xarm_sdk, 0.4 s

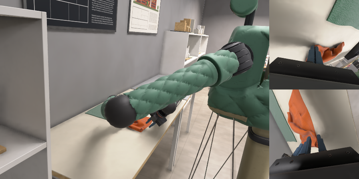R 491 124 48, 59 -16 -79, -79 7 -61, 21. L 639 184 23, -10 -52 -85, 15 -85 50, 2. Base. Camera 5 1236 618, 47 -84 -28, -86 -50 8
right.set_servo_cartesian([491.0, 124.2, 47.9, -142.3, -5.1, -98.9])
right.set_gripper_position(159)
left.set_servo_cartesian([638.9, 184.3, 22.6, 149.6, 9.5, 4.3])
left.set_gripper_position(14)
base.move(0.0, 0.0, 0.0)

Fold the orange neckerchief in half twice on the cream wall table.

right.set_servo_cartesian([495.7, 143.4, 71.8, -160.1, 7.9, -125.9])
left.set_servo_cartesian([639.2, 184.2, 22.2, 149.6, 9.5, 4.3])
left.set_gripper_position(0)
